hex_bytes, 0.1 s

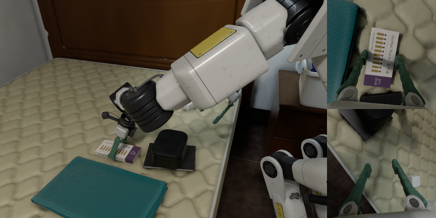R 195 664 999, -56 83 -3, -66 -42 63, 68. L -221 745 871, -36 92 13, 34 0 94, 87. Camera 772, -1 53 85, 100 3 0

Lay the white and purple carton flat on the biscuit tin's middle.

800800800800800800737800800800800800800567
